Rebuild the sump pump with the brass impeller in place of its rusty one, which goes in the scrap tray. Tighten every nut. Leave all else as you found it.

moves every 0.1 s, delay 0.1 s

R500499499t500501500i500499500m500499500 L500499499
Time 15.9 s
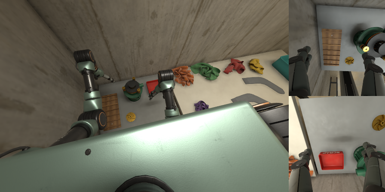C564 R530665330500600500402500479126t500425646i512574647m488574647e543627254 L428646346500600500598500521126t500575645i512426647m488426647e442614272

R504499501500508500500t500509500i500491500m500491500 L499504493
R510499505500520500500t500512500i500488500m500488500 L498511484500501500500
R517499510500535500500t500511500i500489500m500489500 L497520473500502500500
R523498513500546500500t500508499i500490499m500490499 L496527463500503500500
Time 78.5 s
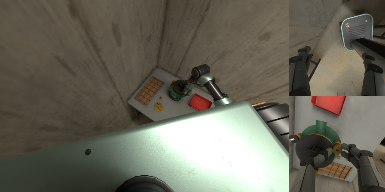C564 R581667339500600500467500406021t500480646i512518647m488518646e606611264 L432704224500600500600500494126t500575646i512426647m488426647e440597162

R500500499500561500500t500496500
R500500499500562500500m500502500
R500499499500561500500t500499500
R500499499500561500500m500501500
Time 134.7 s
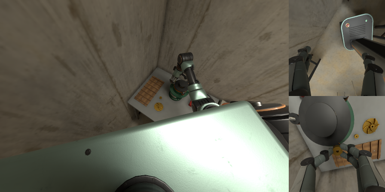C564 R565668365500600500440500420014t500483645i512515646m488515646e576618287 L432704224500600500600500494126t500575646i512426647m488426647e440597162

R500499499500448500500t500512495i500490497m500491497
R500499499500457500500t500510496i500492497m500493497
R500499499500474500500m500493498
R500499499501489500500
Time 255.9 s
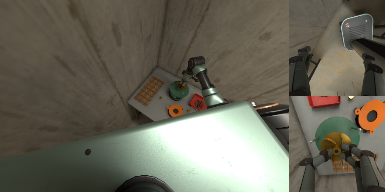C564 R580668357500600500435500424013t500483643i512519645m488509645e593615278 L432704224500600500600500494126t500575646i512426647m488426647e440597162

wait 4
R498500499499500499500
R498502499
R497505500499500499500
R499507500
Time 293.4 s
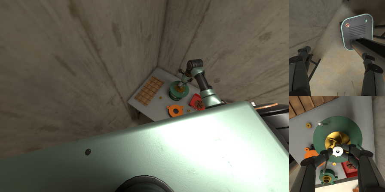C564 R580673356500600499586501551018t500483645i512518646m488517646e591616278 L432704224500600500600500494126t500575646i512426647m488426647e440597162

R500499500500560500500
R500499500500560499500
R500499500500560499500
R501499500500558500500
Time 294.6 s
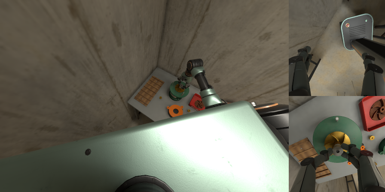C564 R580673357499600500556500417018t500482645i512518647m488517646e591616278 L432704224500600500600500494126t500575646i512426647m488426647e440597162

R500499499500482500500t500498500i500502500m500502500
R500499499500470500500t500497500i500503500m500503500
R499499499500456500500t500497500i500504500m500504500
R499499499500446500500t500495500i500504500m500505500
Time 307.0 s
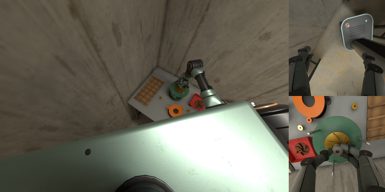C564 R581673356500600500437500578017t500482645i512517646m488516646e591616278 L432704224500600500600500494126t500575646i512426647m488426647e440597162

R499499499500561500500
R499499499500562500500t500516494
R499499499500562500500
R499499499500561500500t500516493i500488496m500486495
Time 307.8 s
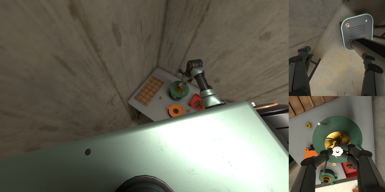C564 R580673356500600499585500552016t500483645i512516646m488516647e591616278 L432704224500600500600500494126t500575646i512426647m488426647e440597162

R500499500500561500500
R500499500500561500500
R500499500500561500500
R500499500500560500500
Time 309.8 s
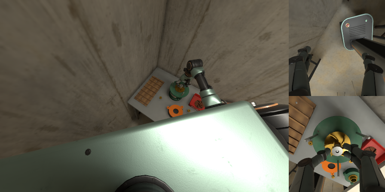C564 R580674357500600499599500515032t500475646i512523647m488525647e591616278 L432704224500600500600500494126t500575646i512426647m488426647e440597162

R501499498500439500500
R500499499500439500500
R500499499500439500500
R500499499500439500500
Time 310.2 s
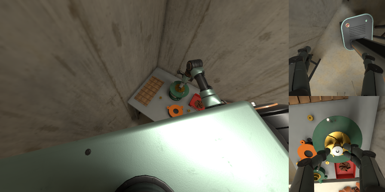C564 R580673356500600499554500584032t500475646i512524647m488525647e591616278 L432704224500600500600500494126t500575646i512426647m488426647e440597162

R501500499500439500500
R501499499500440500500
R501499499500438500500
R501499500500439500500
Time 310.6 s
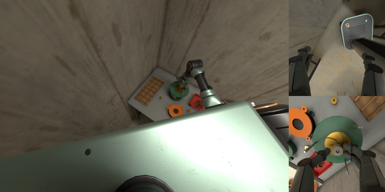C564 R581673356501600500462500592032t500475646i512524647m488525647e591616277 L432704224500600500600500494126t500575646i512426647m488426647e440597162

R500499500500439500500
R500499501500440500500
R500499500500440500500
R500499500500439500500
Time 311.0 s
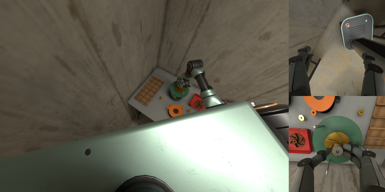C564 R581673357500600501405500531032t500475646i512524647m488525647e591616277 L432704224500600500600500494126t500575646i512426647m488426647e440597162

R500499500500439500500
R500499501500439500500
R500499501500438500500
R499499500500438500500
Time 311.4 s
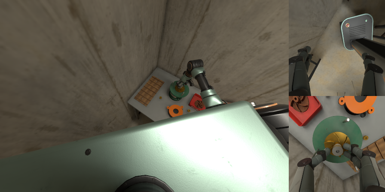C564 R581673357500600501415500448032t500475646i512524647m488525647e591616278 L432704224500600500600500494126t500575646i512426647m488426647e440597162

R499499499500440500500
R499499499500441500500
R499499500500448500500
R499499500500460500500
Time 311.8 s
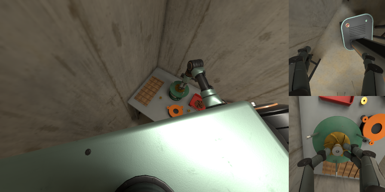C564 R581673357499600500471500404032t500475646i512524647m488525647e591616278 L432704224500600500600500494126t500575646i512426647m488426647e440597162

R499499499500478500500
hold
R500500499500498500500
hold
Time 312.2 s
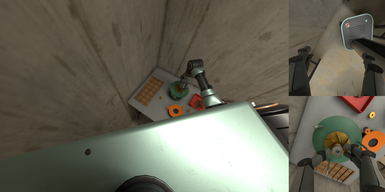C564 R580673357499600500498500400032t500475646i512524647m488525647e591616278 L432704224500600500600500494126t500575646i512426647m488426647e440597162

hold
R499498500501502500500t500505500i500496500m500494500
R499498500501503500500t500506500i500495500
R500499499500505499500t500506500i500495500m500494500
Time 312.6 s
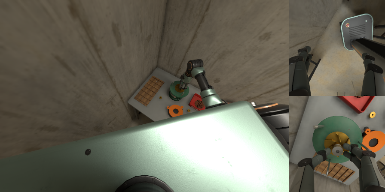C564 R580673357499600501496501400026t500478646i512521647m488521647e591616278 L432704224500600500600500494126t500575646i512426647m488426647e440597162

R500500499500509499500t500506500i500495500m500493500
R500500499500519500500i500495500
R500499499500530500500t500504498i500497499m500496498
R500499499500543500500t500512495i500492497m500491496
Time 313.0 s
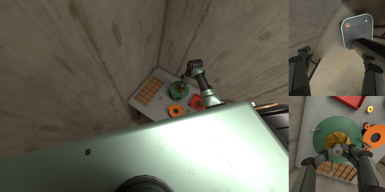C564 R581673357500600501472500404019t500481646i512518647m488518648e591616278 L432704224500600500600500494126t500575646i512426647m488426647e440597162

R500500499500554500500t500519491i500487494m500486493
R501499499500558500500t500520491i500486494m500485494
R500499498500560500500t500521490i500485494m500485494
R500498498500561500500t500520491
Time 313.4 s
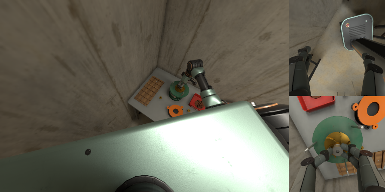C564 R581674357500600500412500452016t500483645i512517646m488516646e591616278 L432704224500600500600500494126t500575646i512426647m488426647e440597162

R500498498500560500500
R500498498500560500500
R499498498500561500500
R499498498501559500500
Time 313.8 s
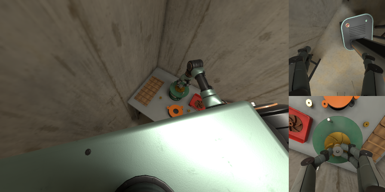C564 R581674356500600500406500534016t500483645i512517646m488516646e591616278 L432704224500600500600500494126t500575646i512426647m488426647e440597162

R499498499500560500500
R499498499500560500500
R499498499500560500500
R499498499500560499500
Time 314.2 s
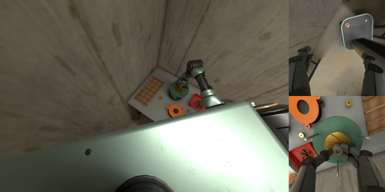C564 R581674356500600500462500593016t500483645i512517646m488516646e591616278 L432704224500600500600500494126t500575646i512426647m488426647e440597162

R499498499500560500500
R499498500500559500500
R499498500500560500500
R499498500500561499500
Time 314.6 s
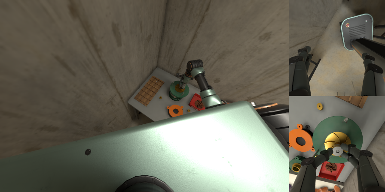C564 R580674356500600499535501594016t500483645i512517646m488516646e591616278 L432704224500600500600500494126t500575646i512426647m488426647e440597162

R499498500500560499500
R499498500500560500500
R500498500501560500500
R500498500501558500500
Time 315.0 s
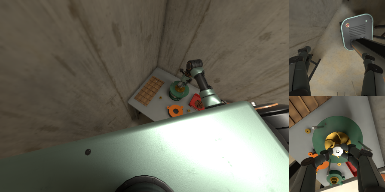C564 R580674356500600499596501527016t500483645i512516646m488516646e591616278 L432704224500600500600500494126t500575646i512426647m488426647e440597162

R500498500500551500500
R500499499500541500500
R500499499500524500500
Ri500487495m500482493
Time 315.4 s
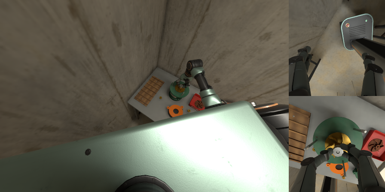C564 R580674357500600500596500472016t500483645i512514645m488519647e591616278 L432704224500600500600500494126t500575646i512426647m488426647e440597161

R499498496499503500500
Ri500491496m500481493
hold
R499499496500499500500t500515494i500493497m500485495
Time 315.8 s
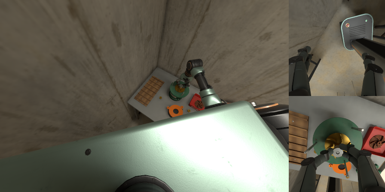C564 R580674357500600500595500469015t500483645i512514645m488519647e590616278 L432704224500600500600500494126t500575646i512426647m488426647e440597161

R499499496500497500500t500505498i500498499m500495498
R499498496500492500500t500499500i500501500m500501500
R499499496500482500500t500498500i500502500m500502500
R499499496500470500500t500497500i500503500m500503500
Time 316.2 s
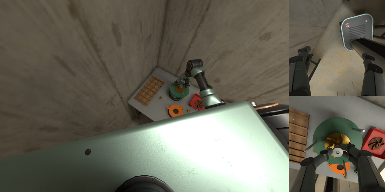C564 R580674357500600500598500481020t500481646i512516646m488520647e590616278 L432704224500600500600500494126t500575646i512426647m488426647e440597161

R499499495500457500500t500497500i500504500m500504500
R499499496500448500500t500495500i500507500m500504500
R500499498500444500500i500507500m500502500
R500499499500442500500t500497500
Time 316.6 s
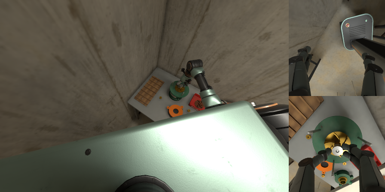C564 R580674357500600500589500546030t500476646i512522646m488524647e591616278 L432704224500600500600500494126t500575646i512426647m488426647e440597162

R500500499500443500500i500502501
R500500499500444500500
R500499499500452500500
R500499499500462500500
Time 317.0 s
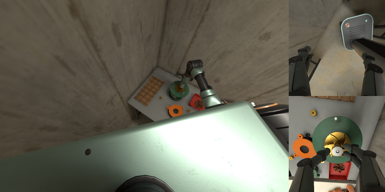C564 R580674356500600500540500592032t500475646i512524647m488524647e591616278 L432704224500600500600500494126t500575646i512426647m488426647e440597162

R500499499500477500500
hold
R500499499
hold
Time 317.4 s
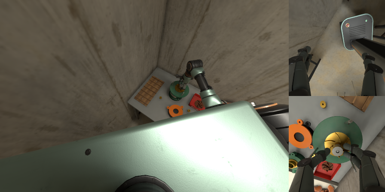C564 R580674356500600500513500599032t500475646i512524647m488524647e591616278 L432704224500600500600500494126t500575646i512426647m488426647e440597162

Rt500504500i500495500m500495500
Rt500505500i500494500m500494500
R500499500500501500500t500505500
R500499500500502500500t500505500i500494500m500494500
R500499499500503500500t500505500i500494500m500495500
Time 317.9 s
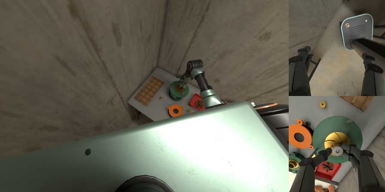C564 R580674356500600500514500599022t500480646i512519647m488518647e591616278 L432704224500600500600500494126t500575646i512426647m488426647e440597162

R499499499500507500500t500506498i500495498m500495498
R499499499500514500500t500518492i500487494m500487494
R499499499500526500500t500528486i500478490m500478490
R499499499500537500500t500529484i500477490m500476489
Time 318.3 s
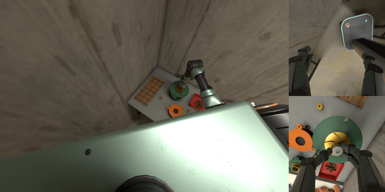C564 R580674356500600500528500596018t500482645i512517646m488517647e591616278 L432704224500600500600500494126t500575646i512426647m488426647e440597162

R500498499500541499500t500530484i500477490m500474488
R501498499500537499500i500480491m500473488
R501498499500523500500t500528485
R502498498500510500500i500482492
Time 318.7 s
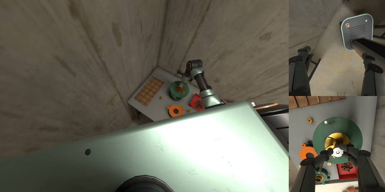C564 R580674356500600500572500569015t500483645i512512645m488518647e591616278 L432704224500600500600500494126t500575646i512426647m488426647e441597161

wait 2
Rt500522489i500487494m500478491
Rt500508497i500495498m500492498
Rt500499500i500501500m500501500
Rt500498500i500502500m500502500
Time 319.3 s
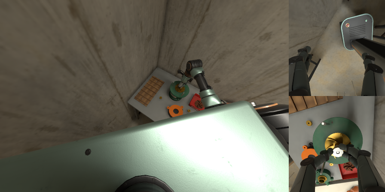C564 R580674356500600500573500568016t500482645i512513646m488519647e591616278 L432704224500600500600500494126t500575646i512426647m488426647e441597161

Rt500497500i500503500m500503500
Rt500497500i500504500m500503500
Rt500487500i500516500m500511499
Rt500480500i500527499m500518499
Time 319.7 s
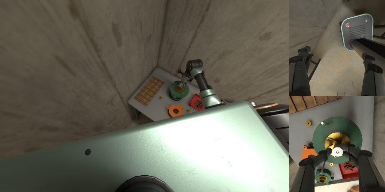C564 R580674356500600500574500568024t500478645i512517646m488522647e591616278 L432704224500600500600500494126t500575646i512426647m488426647e440597162

Rt500474500i500535498m500524499
Rt500473500i500530500m500527500
Rt500472500i500526500m500528500
Rt500472500i500524501m500528500
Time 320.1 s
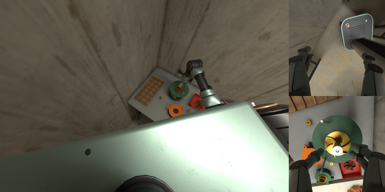C564 R580674356500600500574500568085t500449646i512553646m488549647e591616278 L432704224500600500600500494126t500575646i512426647m488426647e440597162

Rt500481500i500516501m500518500
Ri500510500m500519497
Rt500497499m500517495
Rm500517494
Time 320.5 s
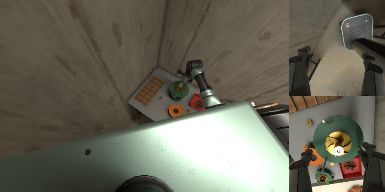C564 R580674356500600499574501567126t500426646i512573647m488565650e591616278 L432704224500600500600500494126t500575646i512426647m488426647e441597162

Rt500499500m500518493
Rm500519492
Rm500520491
Rm500521491
R502496503m500523490
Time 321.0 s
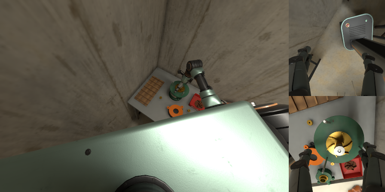C564 R580674356500600499574501567126t500425646i512574647m488567649e591616278 L432704224500600500600500494126t500575646i512426647m488426647e441597162

R503485503m500524489
R503472502m500524488
R504464496501498499500m500524487
R505464487501494499500m500524486
